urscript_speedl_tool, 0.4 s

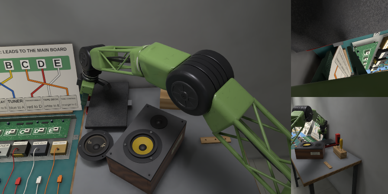R -284 768 722, -35 94 -1, 1 0 -100, 44. Base. Camera 840, -2 72 69, 100 2 0

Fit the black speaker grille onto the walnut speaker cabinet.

speedl(in_tool([0.022, -0.001, 0.060, 0.01, 0.01, -0.03]), a=5)
rq_move(147)
set_base([0.000, 0.000, 0.000])
